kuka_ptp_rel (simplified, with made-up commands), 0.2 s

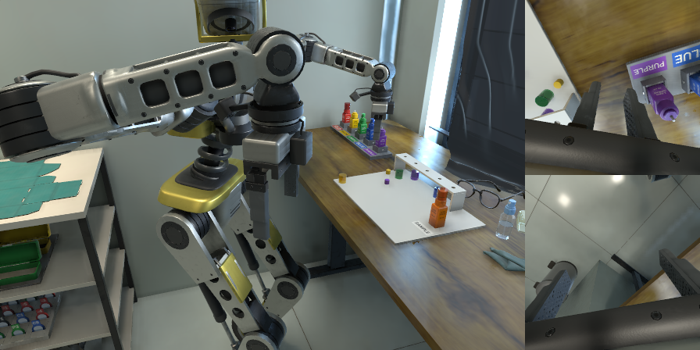R joints 33 101 -13 127 -70 100 -145, 282 -370 287, 0 0 -100, 0 100 0, 110. L joints 100 95 -112 108 85 -79 20, 323 470 108, 0 1 -100, -9 100 1, 30. Torso joints 381. Base. Camera 451 -810 569, -36 82 -44, 92 38 -3

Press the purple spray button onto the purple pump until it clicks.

L: PTP_REL {A1 -2.89, A2 -7.78, A3 -0.56, A4 2.88, A5 -0.99, A6 3.32, A7 10.73}
